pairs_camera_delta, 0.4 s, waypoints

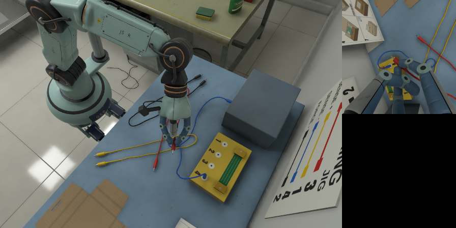R 9 80 622, -2 89 45, 12 -44 89, 16, tips 0 28 101, 9 2 146, -10 2 147. Base. Camera 744, -6 -49 -87

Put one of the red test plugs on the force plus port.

position x=+35 y=-99 z=-46 rotation rx=+2.8 ry=-7.1 rz=-11.8 grip=-15 thumb thumb_x=+0 thumb_y=+0 thumb_z=+0 index index_x=-11 index_y=-2 index_z=-5 middle middle_x=+9 middle_y=-1 middle_z=-4 | base forward=+0 left=+0 turn_left=+0.0
